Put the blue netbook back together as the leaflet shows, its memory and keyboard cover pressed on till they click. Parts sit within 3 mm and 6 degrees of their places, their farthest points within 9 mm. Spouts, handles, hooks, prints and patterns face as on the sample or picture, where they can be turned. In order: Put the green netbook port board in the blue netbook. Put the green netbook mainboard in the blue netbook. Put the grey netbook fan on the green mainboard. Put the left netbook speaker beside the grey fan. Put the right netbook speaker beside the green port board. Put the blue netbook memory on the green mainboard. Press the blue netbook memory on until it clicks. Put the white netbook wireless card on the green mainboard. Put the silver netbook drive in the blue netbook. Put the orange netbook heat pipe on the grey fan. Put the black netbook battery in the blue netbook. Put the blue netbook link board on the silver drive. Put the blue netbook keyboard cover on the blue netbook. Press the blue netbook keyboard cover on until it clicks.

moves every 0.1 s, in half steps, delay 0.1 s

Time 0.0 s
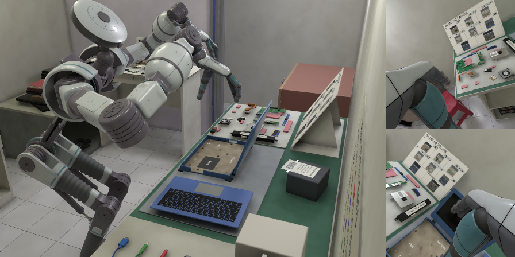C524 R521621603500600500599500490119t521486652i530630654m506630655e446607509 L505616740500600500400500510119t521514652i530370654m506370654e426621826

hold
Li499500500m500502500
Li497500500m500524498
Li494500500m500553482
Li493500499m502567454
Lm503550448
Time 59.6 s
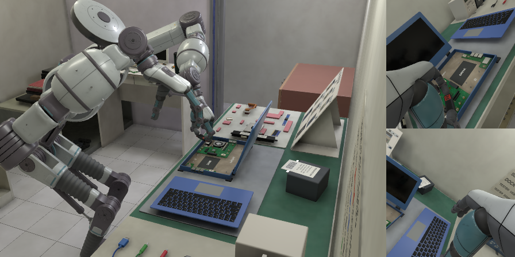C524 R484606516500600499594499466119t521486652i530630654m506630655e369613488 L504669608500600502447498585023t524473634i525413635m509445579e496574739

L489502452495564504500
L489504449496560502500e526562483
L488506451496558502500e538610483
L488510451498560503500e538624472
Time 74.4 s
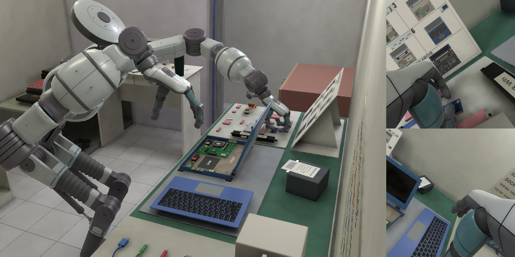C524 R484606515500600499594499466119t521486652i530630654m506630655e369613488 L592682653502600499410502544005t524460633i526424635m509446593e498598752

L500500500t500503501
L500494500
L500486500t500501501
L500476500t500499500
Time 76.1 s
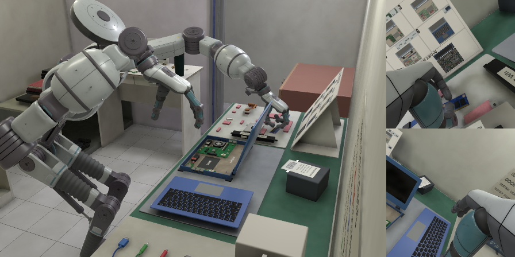C524 R484606515500600499594499466119t521486652i530630654m506630655e369612488 L591681659501600500411501547000t524456633i527430634m509446592e496597757

Lt500498500i500501500m500500499
Lt500496499i500504498m500500496
hold
Lt500499501i500499501m500500502
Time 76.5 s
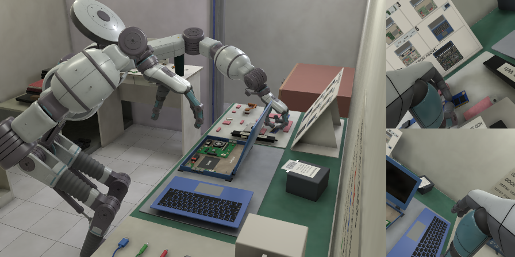C524 R484606515500600499594499466119t521486652i530630654m506630655e369612488 L591682659501600500412501547000t524454632i528432634m508446590e497598757

Lm500500503
hold
L500502500m500500501
Li500499500m500500501
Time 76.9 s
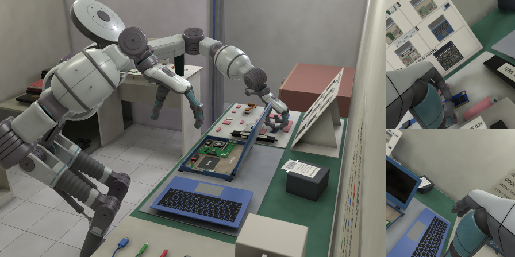C524 R484606515500600499594499466119t521486652i530630654m506630655e369612488 L591681659501600500412501547000t524454633i527430635m508446592e497598757

L500504500
L500502504
L499502509
L500502512
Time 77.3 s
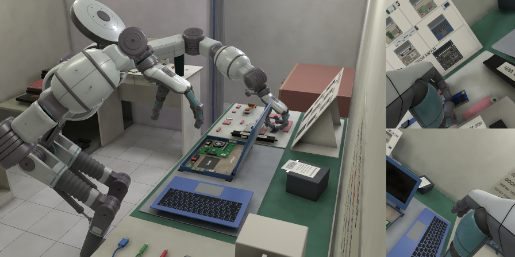C524 R484606515500600499594499466119t521486652i530630654m506630655e369612488 L591682659501600500412501547000t524454633i527430635m508446593e496598758

L498504515
L499504518
L499504518
L498504515
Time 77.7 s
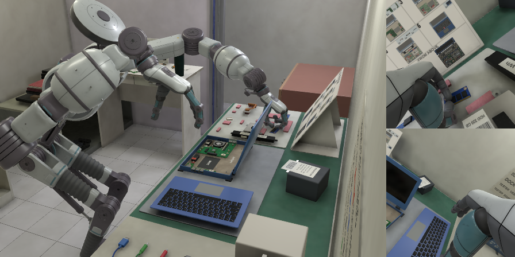C524 R484606515500600499594499466119t521486652i530630654m506630655e369612488 L591682662501600500412501547000t524454633i528430635m508446593e495599761

L499502513i499500501
L499502509
L501504505
L501504503
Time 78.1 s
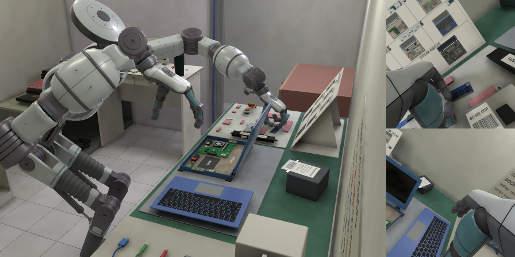C524 R484606515500600499594499466119t521486652i530630654m506630655e369612488 L591682665501600500412501547000t524454633i527430635m508446593e495599762

Li499499501
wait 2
L500498500i499498501
L500490500t500502500i499497501
L498486496t500505500i499493501
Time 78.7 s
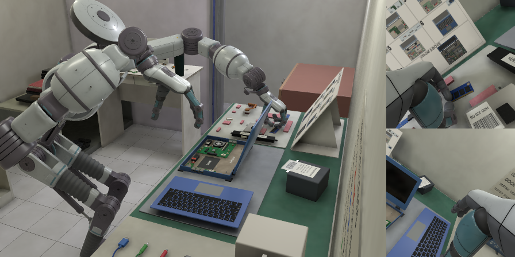C524 R484606515500600499594499466119t521486652i530630654m506630655e369612488 L591682665501600500412501547000t524454633i527429636m508446593e494599762

L497486493t500506500i499494500
L496490491i500496499
L497496493499500502500i500499499
L498498496
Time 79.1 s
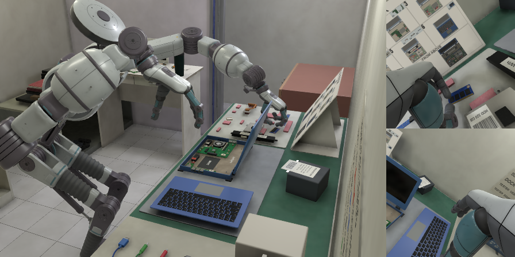C524 R484606515500600499594499466119t521486652i530630654m506630655e369612488 L590680663501600500412501547005t524460633i526423636m508446593e494598762

L500500500
hold
hold
L501500491501510498500t500501500i500499500
L503500483501522498500
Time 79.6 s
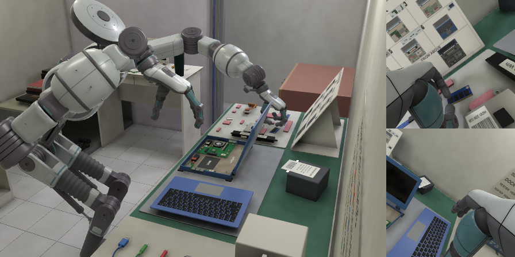C524 R484606515500600499594499466119t521486652i530630654m506630655e369612488 L590679663501600500412501548005t524460633i526423635m508446593e495598762

L502502480500526500500
L502502480498526499500
L502500480498528499500
L501500482500526500500e506516490
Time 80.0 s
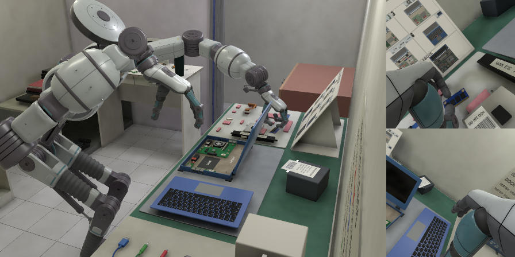C524 R484606515500600499594499466119t521486652i530630654m506630655e369612488 L591680659502600500423501564006t524461633i526422635m508446593e496603760

L500502488500516500500
hold
hold
hold
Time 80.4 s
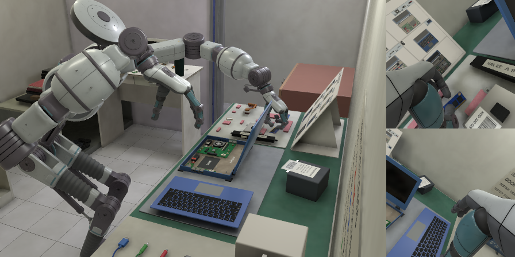C524 R484606515500600499594500466119t521486652i530630654m506630655e369612488 L591680657502600500430501571006t524461633i526422635m508446593e497604759

L501504503499498502500
L498508503
L499510502
L500510500
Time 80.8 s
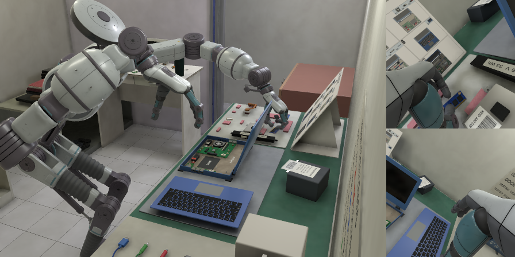C524 R484606515500600499594499466119t521486652i530630654m506630655e369612488 L590681657501600499429501571006t524461633i526422635m508446593e497605760

hold
hold
hold
L500502500
hold
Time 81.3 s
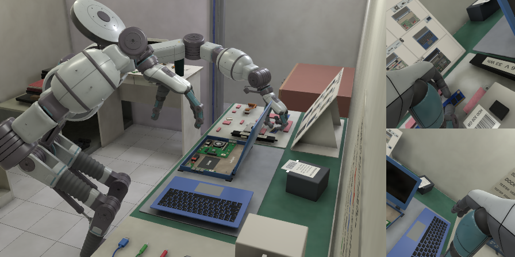C524 R484606515500600499594499466119t521486652i530630654m506630655e369612488 L590682657501600499429501571006t524461633i526422635m508446593e497605759

L500504500
hold
L500502500t500496500i500504500
Lt500495500i500505500
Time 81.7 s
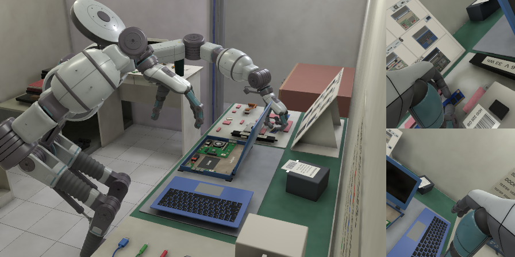C524 R484606515500600499594499466119t521486652i530630654m506630655e369612488 L590682657501600499429501571006t524461633i526423635m508446593e497606759

Lt500495500
Lt500496500i501505500
Li501505500
Lt500497500i501505500
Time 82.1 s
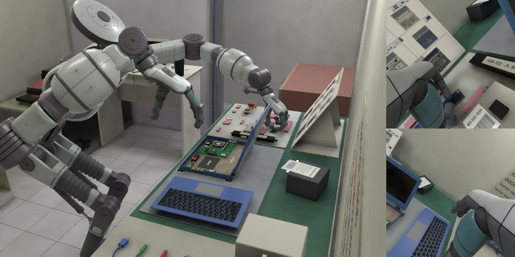C524 R484606515500600499594499466119t521486652i530630654m506630655e369612488 L590682657501600499429501571000t524455633i527428636m508446593e497606759

Lt500497500i500505500
L500502500t500496500i500504500
Lt500496500i500500499
L500504500t500500499i500501499
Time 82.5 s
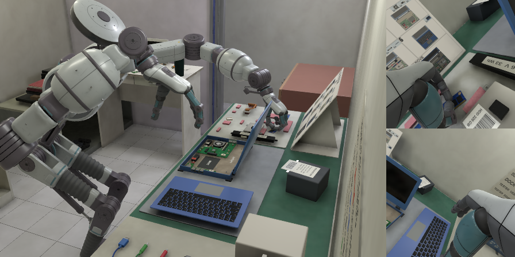C524 R484606515500600499594499466119t521486652i530630654m506630655e369612488 L590682657501600499429501571000t524452633i527433636m508446593e497606759

Lt500499499i500504499m500500499
Lt501497498i501506498m500501496
hold
Lm500500496
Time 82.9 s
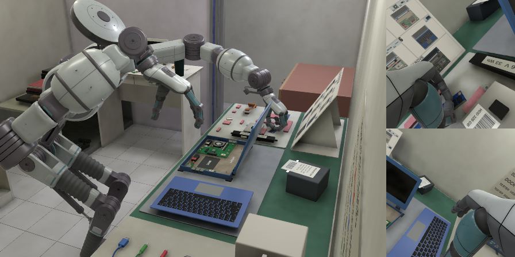C524 R484606515500600499594499466119t521486652i530630654m506630655e369612488 L590683657501600499429501571000t524451632i528435635m509446590e497606759

Lm500500496
Lm500500496
Lm500500496
L499498502m500500496
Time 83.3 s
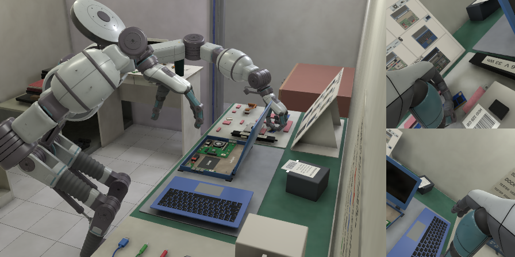C524 R484606515500600499594499466119t521486652i530630654m506630655e369612488 L590683657501600499429501571000t524451632i528435635m509446586e497606759

L499494502m500500496
L501488503498496499500t500498499i500502498m500500499
L501484510496486495500t500503500i500497499m500500503
L502486515494480494500t500508501i499490500m500500506
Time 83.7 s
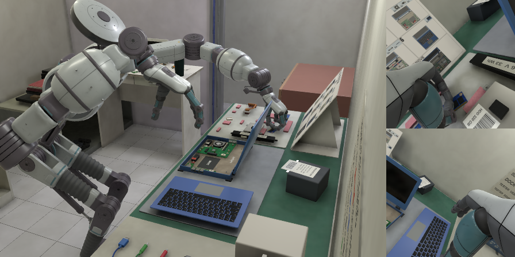C524 R484606515500600499594500466119t521486652i530630654m506630655e369612488 L591681658501600498427502569000t524451632i528435635m509446582e496604761

L501488517494478494500t500509502i499489501
L501494514496482495500t500507501
L501498505498492496500i499496500m500499506
hold
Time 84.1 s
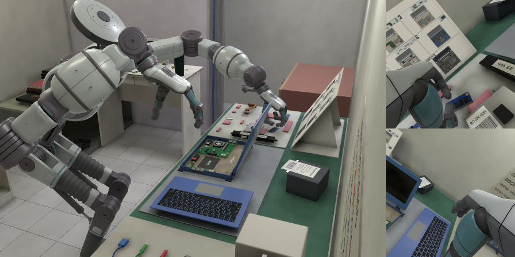C524 R484606516500600499594499466119t521486652i530630654m506630655e369612488 L591679661506600495419508558004t524460634i527424636m509446588e494602764

hold
hold
L501508503501498498500e502496497
L500514504501496498500e502496497
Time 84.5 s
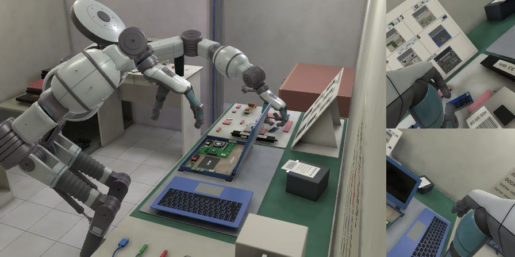C524 R484606515500600499594499466119t521486652i530630654m506630655e369613488 L591679661507600495419508558006t524460633i526423635m509445593e494601764

L498514503
L499510502
hold
hold
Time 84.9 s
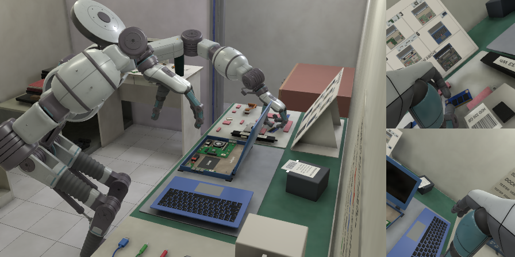C524 R484606515500600499594499466119t521486652i530630654m506630655e369613488 L591682662507600496418508556006t524460633i526423635m509445593e494602764

L501500498
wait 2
L500502500
hold
L500504500
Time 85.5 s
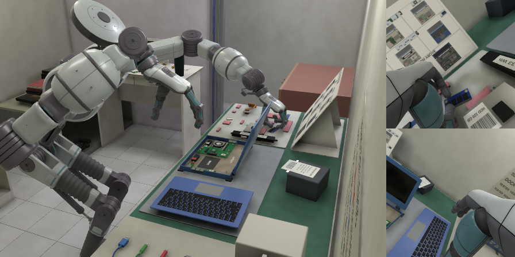C524 R484606515500600499594499466119t521486652i530630654m506630655e369613488 L591682661507600496418508557006t524460633i526423635m509445593e494602764

Lt500496500i500502500
L500502500t500493500i501505500
Lt500494500
Lt500496500i501505500
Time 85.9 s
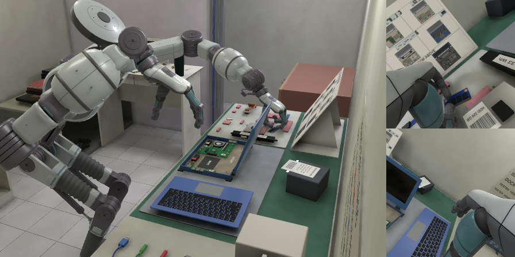C524 R484606515500600499594499466119t521486652i530630654m506630655e369613488 L591683661507600496418508557000t524456633i527426635m509445593e494602764

Lt500501499i500501499
L500502500t500499498i500503498m500500498
Lt500497498i500504498m500501496
L500502500
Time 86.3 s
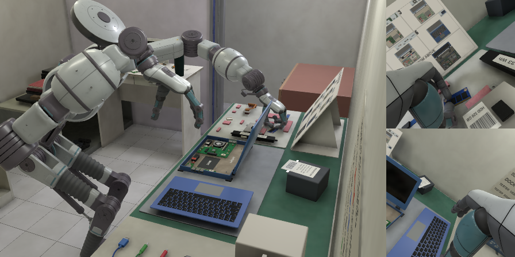C524 R484606515500600499594499466119t521486652i530630654m506630655e369613488 L591683661507600496418508557000t524456633i527427635m509446591e494602764

L500502500m500500496
L500504500m500500496
Lt501496498i501504498m500500496
Lm500500496
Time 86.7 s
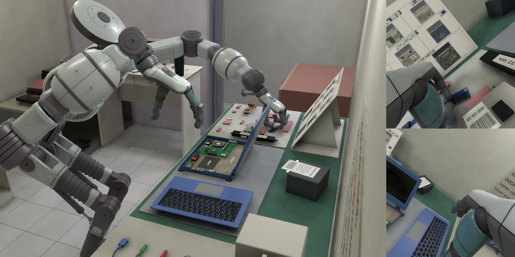C524 R484606515500600499594499466119t521486652i530630654m506630655e369613488 L591683661507600496418508556000t524456633i527427635m509446586e494602764

hold
Lm500500496
hold
Lm500500496
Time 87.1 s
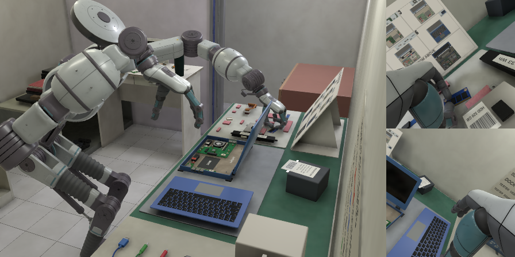C524 R484606516500600499594499466119t521486652i530630654m506630655e369613488 L591683661507600496418508556000t524456633i527427635m509446582e494602764

hold
L500500500
L500486500m500498499
L498468496
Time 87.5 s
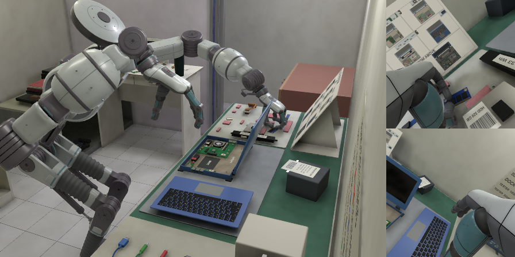C524 R484606515500600499594500466119t521486652i530630654m506630655e369613488 L591682661507600496418508557000t524456633i527427635m509445579e494602764

L485456486500498500500e498470496
L469456474502496501500
L450462458502494501500
L432476445502490501500
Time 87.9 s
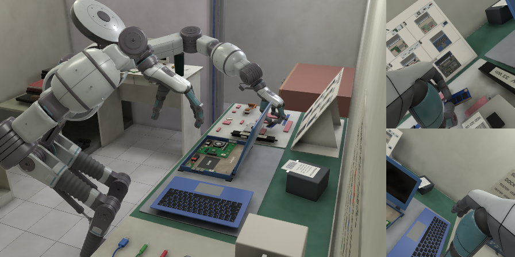C524 R484606516500600499594499466119t521486652i530630654m506630655e369612488 L585673656507600496416508554000t524456633i527427635m509444579e493595764

L422482432502488501500e502470480
L414488425502488501500e506468471
L410494425502488501500e510476464
L408496424502486501500e513478454
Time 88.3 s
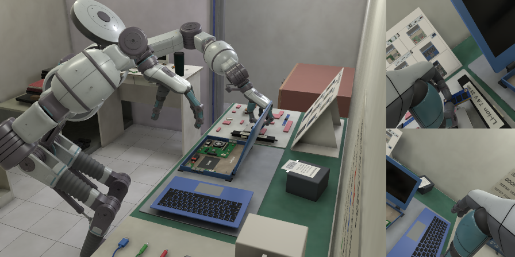C524 R484606515500600499594500466119t521486652i530630654m506630655e369612488 L566670641507600498412508546000t524456633i527427635m509444579e494590758

L408502424502486501500e517484445
L409502422502488501500e517484440
L409504422501488503500e518486431
L412506426502488501500e518490427
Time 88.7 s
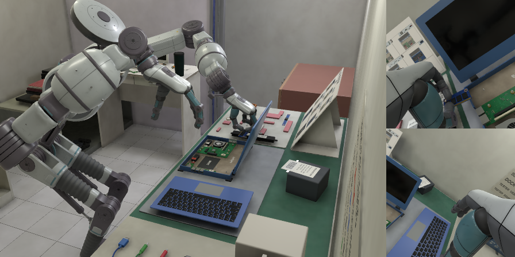C524 R484606516500600499594500466119t521486652i530630654m506630655e369612488 L546670624507600499407507537000t524456633i527427635m509444579e498586745

L424512436502492501500e516496435
L444516450502494501500e512498444
L468526472e510510464
L489526491e505510487
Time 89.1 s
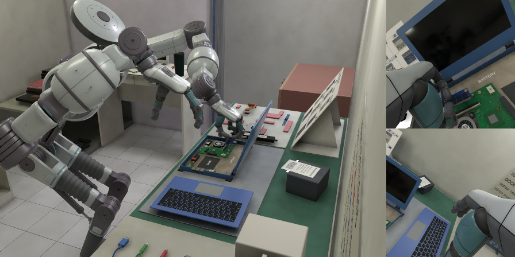C524 R484606515500600499594499466119t521486652i530630654m506630655e369612488 L534674613507600500406506532000t524456633i527427635m509444579e501586733

L500518500
hold
hold
hold
